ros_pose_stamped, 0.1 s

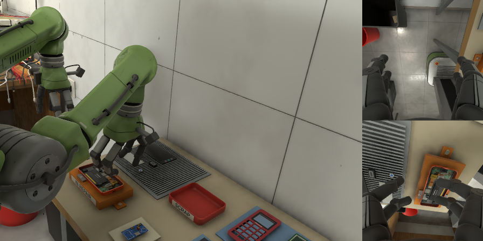R 454 21 796, -5 14 -99, -97 -25 1, 57, tips 18 -42 144, 18 31 132, -18 30 132, -18 -29 131. L 421 300 826, 0 0 -100, 0 -100 0, 126, tips 18 74 147, 18 -74 147, -18 -74 147, -18 74 147. Base. Camera 103 -520 1205, 65 65 -40, 73 -67 10
right_pose: {position: {x: 0.4536, y: 0.0213, z: 0.7960}, orientation: {x: -0.788, y: 0.611, z: 0.061, w: 0.041}}
right_gripper: {position: 0.0566}
right_thumb: {thumb_x: 0.0185, thumb_y: -0.0419, thumb_z: 0.1442}
right_index: {index_x: 0.0184, index_y: 0.0307, index_z: 0.1320}
right_middle: {middle_x: -0.0184, middle_y: 0.0304, middle_z: 0.1319}
right_ring: {ring_x: -0.0184, ring_y: -0.0293, ring_z: 0.1314}
left_pose: {position: {x: 0.4215, y: 0.2995, z: 0.8262}, orientation: {x: -1.000, y: 0.000, z: -0.001, w: 0.000}}
left_gripper: {position: 0.1261}
left_thumb: {thumb_x: 0.0184, thumb_y: 0.0740, thumb_z: 0.1466}
left_index: {index_x: 0.0184, index_y: -0.0741, index_z: 0.1465}
left_middle: {middle_x: -0.0184, middle_y: -0.0741, middle_z: 0.1465}
left_ring: {ring_x: -0.0184, ring_y: 0.0741, ring_z: 0.1465}
base: {forward: 0.0000, left: 0.0000, turn_left: 0.000}

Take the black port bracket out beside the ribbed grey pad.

right_pose: {position: {x: 0.4405, y: 0.0160, z: 0.7961}, orientation: {x: -0.761, y: 0.645, z: 0.056, w: 0.041}}
right_gripper: {position: 0.0383}
right_thumb: {thumb_x: 0.0185, thumb_y: -0.0310, thumb_z: 0.1326}
right_index: {index_x: 0.0184, index_y: 0.0207, index_z: 0.1308}
right_middle: {middle_x: -0.0184, middle_y: 0.0204, middle_z: 0.1306}
right_ring: {ring_x: -0.0184, ring_y: -0.0182, ring_z: 0.1305}
left_pose: {position: {x: 0.4215, y: 0.2997, z: 0.8261}, orientation: {x: -1.000, y: 0.000, z: -0.001, w: 0.001}}
base: {forward: 0.0000, left: 0.0001, turn_left: 0.000}
